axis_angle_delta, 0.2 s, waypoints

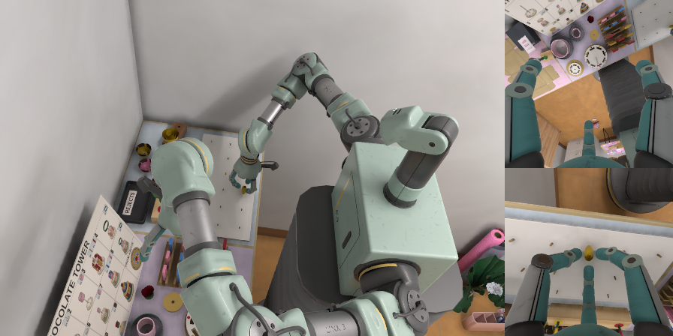R 307 -384 59, 0 -1 -100, 44 90 -1, 25, tips 0 -21 146, 18 10 147, -18 10 147. L 446 99 519, 0 0 -100, 0 -100 0, 142, tips 0 82 147, 71 -41 147, -71 -41 147. Base. Camera 381 515 1291, -6 -62 -78, -99 -4 11

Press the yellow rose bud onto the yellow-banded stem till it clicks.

right position: 0.0 0.1 -0.8; rotation: 0.19 -0.92 0.35 0.1; gripper: 1.7; thumb: 0.0 0.2 0.0; index: -0.3 -0.1 -0.1; middle: 0.3 -0.2 -0.1
left position: 0.0 0.1 0.0; rotation: -0.75 -0.66 0.03 0.1
base: 0.0 0.0 0.0
